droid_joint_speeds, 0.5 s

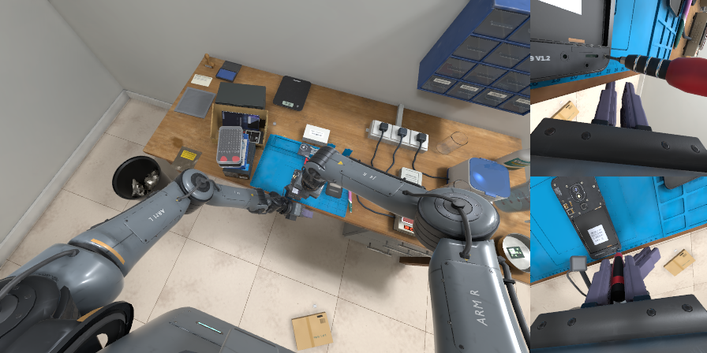R joints 78 8 -118 72 -57 -3 -14, 486 -51 98, 1 1 -100, -17 -99 -1, 19. L joints 50 6 -127 52 13 13 -33, 435 -108 -13, 15 -80 -59, -6 -60 80, 12. Torso joints 529. Camera 213 19 886, 34 12 -93, 34 -94 0

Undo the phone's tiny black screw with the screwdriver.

[0.15, -0.10, -0.30, 0.04, 0.21, 0.19, -0.95, 1.00, 0.00, 0.00, 0.00, -0.01, 0.00, 0.00, 0.00, 0.87, 0.001]
